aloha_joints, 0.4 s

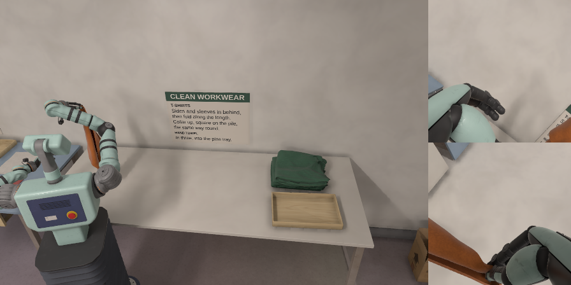R joints 111 25 -44 82 98 -165 66, 525 -60 607, 43 -79 -43, 88 48 1, 0, tips 13 34 105, 18 41 105, 3 41 106. L joints 26 72 -29 122 47 -6 117, 480 167 329, 15 -99 -5, -99 -15 0, 45, tips 13 -10 104, 18 -68 105, 4 -68 105. Torso joints 293. Base. Camera -1296 -610 1449, 83 -9 -55, -15 -99 -6
[0.449, 1.257, -0.498, 2.131, 0.814, -0.109, 2.049, 0.56, 0.013, -0.010, 0.104, 0.018, -0.068, 0.105, 0.004, -0.068, 0.105, 1.930, 0.431, -0.763, 1.437, 1.716, -2.884, 1.155, 0.00, 0.013, 0.034, 0.105, 0.018, 0.041, 0.105, 0.003, 0.041, 0.106, 0.293, 0.000, 0.000, 0.000]

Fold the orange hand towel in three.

[0.480, 1.278, -0.535, 2.124, 0.822, -0.079, 2.044, 0.56, 0.013, -0.010, 0.104, 0.017, -0.067, 0.105, 0.004, -0.069, 0.105, 1.908, 0.453, -0.735, 1.492, 1.664, -2.807, 1.059, 0.00, 0.020, 0.075, 0.077, 0.014, 0.014, 0.088, 0.004, 0.026, 0.096, 0.292, 0.000, 0.000, 0.000]
